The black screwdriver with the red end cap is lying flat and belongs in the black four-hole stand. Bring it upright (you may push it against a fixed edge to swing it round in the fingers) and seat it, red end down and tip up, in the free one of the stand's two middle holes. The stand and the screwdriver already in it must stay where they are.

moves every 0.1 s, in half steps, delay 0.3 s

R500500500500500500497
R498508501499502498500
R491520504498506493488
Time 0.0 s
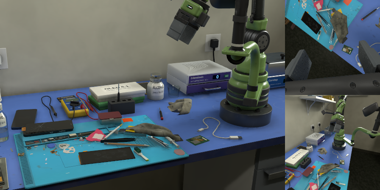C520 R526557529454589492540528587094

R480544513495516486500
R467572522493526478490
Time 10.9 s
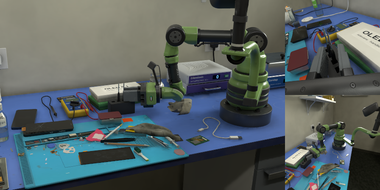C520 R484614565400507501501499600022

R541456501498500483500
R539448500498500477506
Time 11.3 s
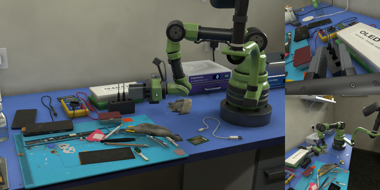C520 R490609565401511502502500600028

R535442499498500467500
R533448498500500469500
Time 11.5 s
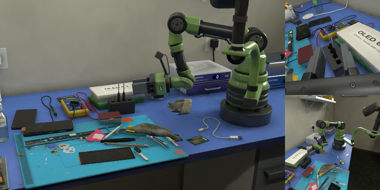C520 R493606565401517502502500600032

R527458499498498475500
R519472499501498482500
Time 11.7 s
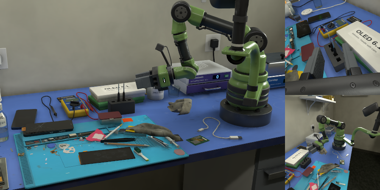C520 R496600565404529502502500600037

R511486499
R504494499501500496503
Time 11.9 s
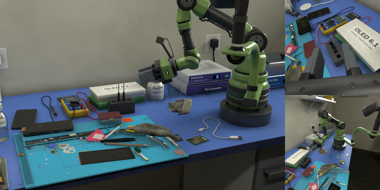C520 R499596565407537501502500600037

hold
hold
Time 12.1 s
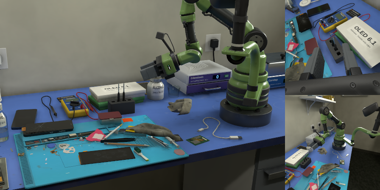C520 R500594565408540501501500600037

hold
hold
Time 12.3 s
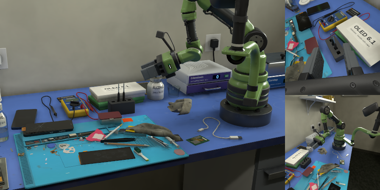C520 R500594565409541501501500600040

hold
hold
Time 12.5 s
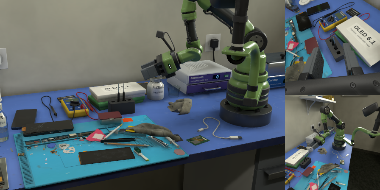C520 R500594565409541501501500600040

hold
hold
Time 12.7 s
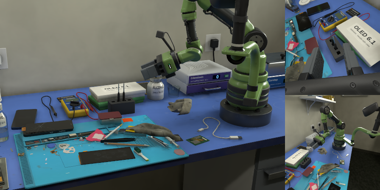C520 R500594565409541501501500600040

hold
hold
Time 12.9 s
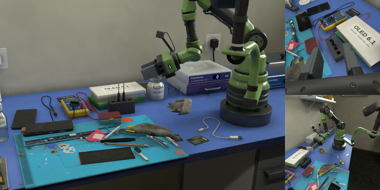C520 R500594565409541501501500600040

hold
hold
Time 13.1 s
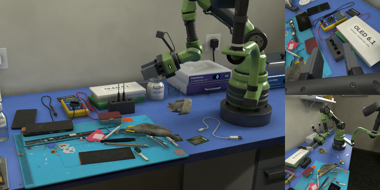C520 R500594565409541501501500600040

done
